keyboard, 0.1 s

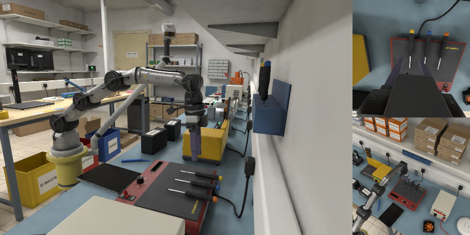R 75 281 641, 9 100 -4, -35 -1 -94, 42. Camera 408, 1 24 97, 100 -2 0

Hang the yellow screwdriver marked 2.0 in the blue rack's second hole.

> d3 f6 q1 x3
